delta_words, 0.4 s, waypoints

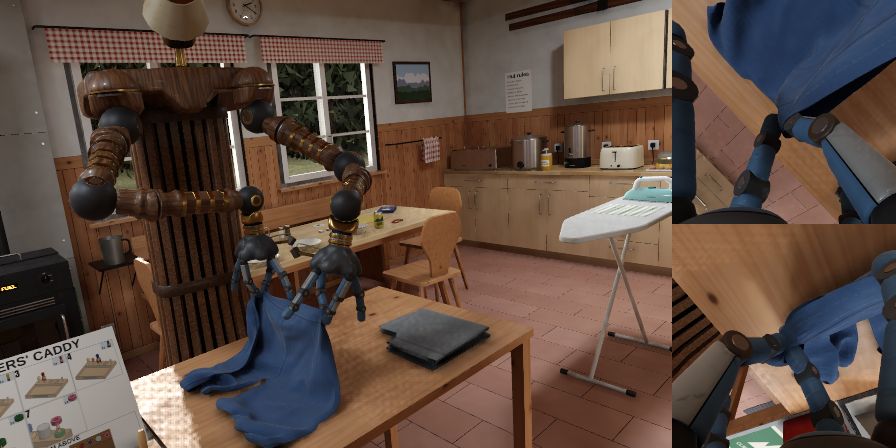R -274 468 1418, -1 100 -1, -56 -1 -83, 0, tips 0 -9 178, 116 0 177, 3 11 177, -116 0 177. L -66 464 1161, -26 94 -20, -62 0 78, 0, tips 0 6 179, 124 0 174, 8 -7 182, -115 0 177. Base. Camera 1481, -2 20 98, 100 10 0

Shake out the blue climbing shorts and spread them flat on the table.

R right 30 down 38 away 23 tipaway 0t500530476m497460465r500500500 L right 30 down 38 away 23 tipaway 2 tipright 3t500466474i505500496m492555455r500500500 B500500500
